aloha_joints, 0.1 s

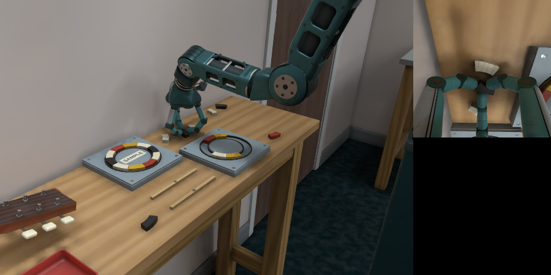R joints 1 11 85 -23 -63 -144, 505 -48 4, 0 0 -100, -83 55 0, 20, tips 0 -19 137, 15 9 137, -16 9 137. Torso joints 771. Base. Camera -85 801 508, 46 -77 -45, -85 -53 3
[0.024, 0.200, 1.491, -0.394, -1.105, -2.509, 0.14, 0.000, -0.019, 0.137, 0.015, 0.009, 0.137, -0.016, 0.009, 0.137, 0.771, 0.000, 0.000, 0.000]

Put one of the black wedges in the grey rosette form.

[0.024, 0.201, 1.489, -0.394, -1.104, -2.509, 0.02, 0.000, -0.015, 0.137, 0.015, 0.009, 0.136, -0.016, 0.009, 0.136, 0.771, 0.000, 0.000, 0.000]
